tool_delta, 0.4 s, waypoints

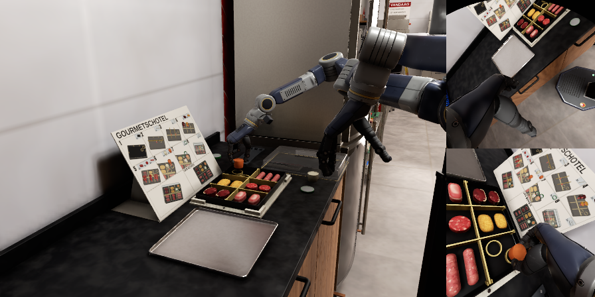R 45 479 1311, 1 100 0, -96 0 -27, 21, tips 15 21 124, 15 70 125, 7 44 63, -10 42 56, -22 41 51. L 273 277 723, 32 93 -20, 79 -37 -48, 96, tips 15 12 123, 21 -106 124, 4 -106 125, -13 -107 122, -28 -104 102. Base. Camera 549, -1 31 95, 100 3 0

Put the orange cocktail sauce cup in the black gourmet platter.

R493502500500500500485t500510498i501490498m500500500r500499501l501499500 L500500500 B500500500
